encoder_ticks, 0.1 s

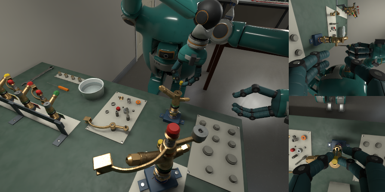R joints 156 14 -110 71 -36 78 152, 409 143 196, -4 -9 -100, -14 99 -9, 10, tips 0 -14 146, 12 19 147, -12 7 145. L joints 47 95 -28 84 -15 86 -98, 450 332 199, -4 -94 -34, -10 -34 94, 30, tips 0 24 145, 12 -23 146, -12 -23 146. Torso joints 412. Base. Camera 881 174 537, -67 -27 -69, -39 92 2
3819,2211,794,2860,1634,2934,3782,10,0,-14,146,12,19,147,-12,7,145,2588,3125,1732,3002,1877,3023,932,30,0,24,145,12,-23,146,-12,-23,146,412,0,0,2048

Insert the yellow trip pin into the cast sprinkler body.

3808,2202,787,2866,1628,2919,3788,0,0,-7,143,12,19,147,-12,-5,139,2588,3124,1731,3002,1877,3022,932,30,0,24,145,12,-23,146,-12,-23,146,412,0,0,2048
